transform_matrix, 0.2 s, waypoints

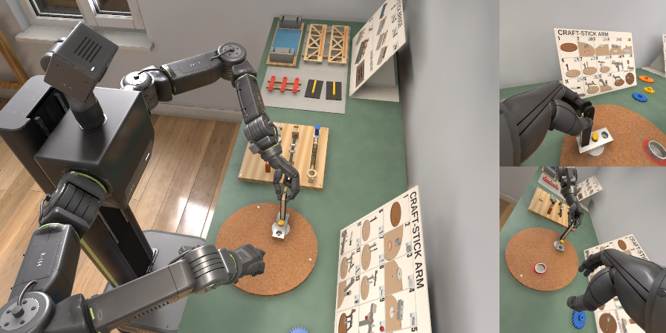R 479 -241 197, 0 0 -100, 56 83 0, 47, tips 13 10 104, 20 69 106, 5 69 105, -9 34 55, -18 33 50. L 530 27 119, -2 -68 -73, -100 6 -3, 8, tips 14 -30 104, 19 -51 105, 4 -50 105, -9 -36 47, -18 -35 43. Base. Camera 604 -599 1014, -16 62 -77, 98 20 -5
right matrix: -0.830 0.557 0.004 0.479 0.557 0.830 0.000 -0.241 -0.003 0.003 -1.000 0.197; gripper: 0.047; thumb: 0.013 0.010 0.104; index: 0.020 0.069 0.106; middle: 0.005 0.069 0.105; ring: -0.009 0.034 0.055; little: -0.018 0.033 0.050
left matrix: -0.062 -0.998 -0.023 0.530 -0.727 0.061 -0.684 0.027 0.684 -0.026 -0.729 0.119; gripper: 0.008; thumb: 0.014 -0.030 0.104; index: 0.019 -0.051 0.105; middle: 0.004 -0.050 0.105; ring: -0.009 -0.036 0.047; little: -0.018 -0.035 0.043
base: 0.000 0.000 0.000

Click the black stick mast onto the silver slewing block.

right matrix: -0.830 0.557 0.004 0.479 0.557 0.830 0.000 -0.241 -0.004 0.002 -1.000 0.197
left matrix: -0.060 -0.998 -0.024 0.530 -0.727 0.060 -0.684 0.026 0.684 -0.024 -0.729 0.126; gripper: 0.000; thumb: 0.019 -0.069 0.078; index: 0.016 -0.030 0.096; middle: 0.004 -0.031 0.094
